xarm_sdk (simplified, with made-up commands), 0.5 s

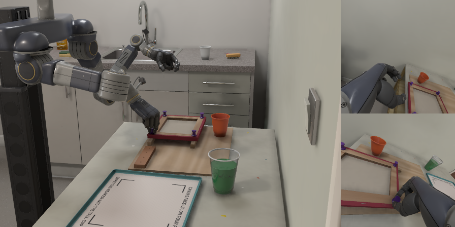R 422 29 56, 7 14 -99, 92 -38 1, 0, tips 15 35 124, 17 55 125, 6 45 63, -10 43 56, -22 42 51. L 421 391 228, 35 -75 -56, -91 -42 -1, 42, tips 15 -18 124, 24 -75 126, 6 -75 125, -10 -40 66, -21 -39 59. Base. Camera 806 -1499 646, -19 93 -31, 98 19 -2
right.set_servo_cartesian([422.4, 29.0, 56.1, 179.6, -9.1, 67.6])
right.set_gripper_position(1)
right.move_thumb(14.9, 34.6, 124.0)
right.move_index(16.6, 54.6, 125.5)
right.move_middle(6.3, 44.9, 62.8)
right.move_ring(-10.2, 43.1, 56.5)
right.move_little(-21.5, 41.8, 51.4)
left.set_servo_cartesian([421.2, 391.1, 228.2, -179.0, -56.2, -65.9])
left.set_gripper_position(370)
left.move_thumb(15.0, -18.4, 124.0)
left.move_index(23.8, -75.3, 125.6)
left.move_middle(5.9, -75.2, 125.1)
left.move_ring(-10.0, -40.3, 66.0)
left.move_little(-21.1, -39.0, 59.4)
base.move(0.0, 0.0, 0.0)

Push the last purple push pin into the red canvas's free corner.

right.set_servo_cartesian([423.5, 28.9, 56.9, 179.8, -8.5, 67.5])
right.set_gripper_position(59)
right.move_thumb(15.0, 29.5, 124.3)
right.move_index(16.2, 59.3, 125.6)
right.move_middle(6.3, 44.9, 62.6)
right.move_ring(-10.3, 43.3, 56.0)
right.move_little(-21.4, 41.1, 50.9)
left.set_servo_cartesian([422.5, 391.4, 228.0, -179.1, -56.1, -65.8])
left.move_thumb(15.0, -17.9, 124.0)
left.move_index(23.9, -75.4, 125.7)
left.move_middle(5.9, -75.7, 125.2)
left.move_little(-21.2, -39.1, 58.9)
base.move(-0.1, -0.1, 0.0)
